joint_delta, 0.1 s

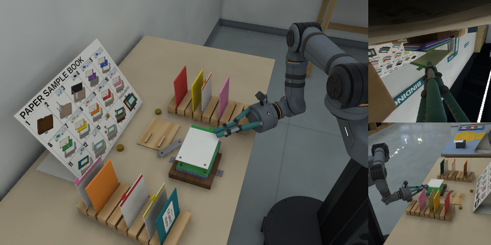R joints -36 112 91 112 46 96 -85, 493 28 90, 85 53 -6, -47 69 -55, 5. Torso joints 846. Base. Camera 514 709 832, 9 -69 -72, -99 -13 0

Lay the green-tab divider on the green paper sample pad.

R497500495504508494500495
